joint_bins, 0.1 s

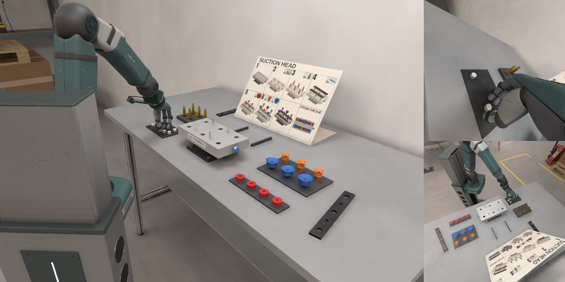R joints 18 6 129 8 0, 504 -132 26, 0 0 -100, 95 -32 0, 25, tips 15 26 124, 24 67 125, 6 67 125. Torso joints 480. Base. Camera -639 -385 511, 90 4 -43, 4 -100 -1

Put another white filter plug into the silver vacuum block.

128 129 128 127 128 68 128 128 128 128 128 128 128 128 128 128 128 128 128
